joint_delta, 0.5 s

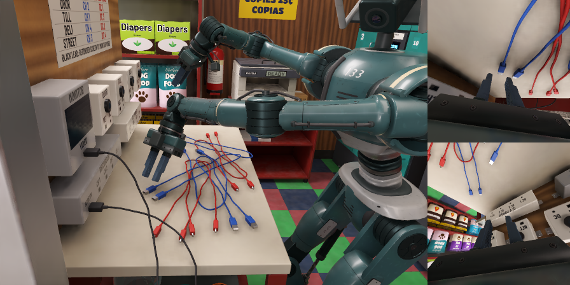R joints 106 48 -88 101 -111 93 -105, 556 -268 249, 51 -24 -82, 42 91 0, 30. L joints 85 -9 -99 46 -121 90 -72, 617 24 48, 37 43 -83, -77 64 -1, 29. Torso joints 402. Base. Camera 509 766 456, -8 -92 -38, -100 7 4

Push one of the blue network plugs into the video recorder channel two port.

L471498485485489475511500 B500500500
